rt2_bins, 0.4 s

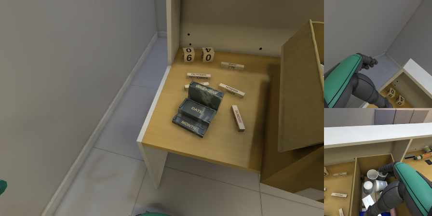R 521 -301 351, 26 43 -86, 81 -58 -4, 96, tips 15 -12 123, 21 106 124, 4 106 125, -13 107 122, -28 104 102. L 539 225 391, 75 -48 -45, -52 -85 4, 96, tips 15 12 123, 21 -106 124, 4 -106 125, -13 -107 122, -28 -104 102. Base. Head 15 40. Camera 168 23 469, 59 20 -78, 26 -96 -5

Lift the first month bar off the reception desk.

0 133 128 125 125 131 129 0 128 128 128 128 128 128 128 128 128 128 128 128 128 128 128 128 128 128 128 128 128 0 128 128 128 128 128 128 128 128 128 128 128 128 128 128 128 128 128 128 128 128
